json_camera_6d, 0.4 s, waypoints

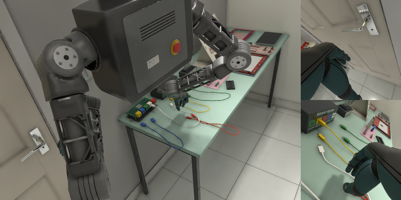R 172 38 1412, 9 79 61, 52 -56 65, 23, tips 15 28 124, 24 66 126, 6 66 125, -10 41 66. L -308 194 1042, 15 80 58, 96 -25 10, 96, tips 15 12 123, 21 -106 124, 4 -106 125, -13 -107 122. Base. Camera 949, -14 -81 -58
{"right": {"position": [0.172, 0.038, 1.412], "rotation": [-0.849, -0.255, 0.462, 0.519, -0.559, 0.647], "gripper": 0.023, "thumb": [0.015, 0.028, 0.124], "index": [0.024, 0.066, 0.126], "middle": [0.006, 0.066, 0.125], "ring": [-0.010, 0.041, 0.066]}, "left": {"position": [-0.308, 0.194, 1.042], "rotation": [-0.227, -0.538, 0.812, 0.962, -0.252, 0.102], "gripper": 0.096, "thumb": [0.015, 0.012, 0.123], "index": [0.021, -0.106, 0.124], "middle": [0.004, -0.106, 0.125], "ring": [-0.013, -0.107, 0.122]}, "base": [0.000, 0.000, 0.000]}

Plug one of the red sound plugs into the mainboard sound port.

{"right": {"position": [0.234, 0.058, 1.385], "rotation": [-0.877, -0.226, 0.424, 0.472, -0.568, 0.674], "gripper": 0.023, "thumb": [0.015, 0.028, 0.124], "index": [0.024, 0.066, 0.126], "middle": [0.007, 0.067, 0.125], "ring": [-0.010, 0.041, 0.066]}, "left": {"position": [-0.309, 0.194, 1.042], "rotation": [-0.227, -0.538, 0.811, 0.963, -0.251, 0.103], "gripper": 0.096, "thumb": [0.015, 0.012, 0.123], "index": [0.021, -0.106, 0.124], "middle": [0.004, -0.106, 0.125], "ring": [-0.013, -0.107, 0.122]}, "base": [0.000, 0.000, 0.000]}
